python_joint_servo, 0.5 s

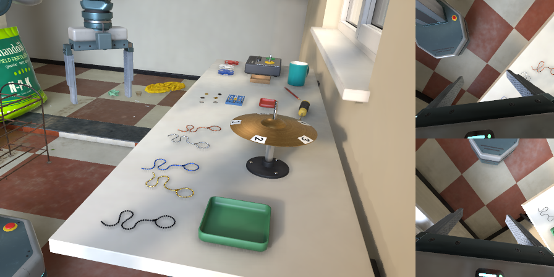R joints 95 8 -76 67 -91 106 -120, 691 -4 958, 0 0 -100, 0 100 0, 128. L joints 8 111 -13 140 100 -71 45, 337 441 865, 0 0 -100, 0 100 0, 128. Torso joints 564. Camera 1219 159 1153, -75 53 -40, 55 83 6
right.servo_j([1.667, 0.143, -1.325, 1.174, -1.584, 1.845, -2.101])
right.gripper.move(0.128)
left.servo_j([0.133, 1.933, -0.221, 2.445, 1.747, -1.247, 0.782])
left.gripper.move(0.128)
torso.move(0.564)

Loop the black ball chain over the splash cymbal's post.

right.servo_j([1.667, 0.142, -1.325, 1.176, -1.583, 1.846, -2.099])
left.servo_j([0.355, 1.961, -0.450, 2.464, 1.627, -1.098, 0.729])
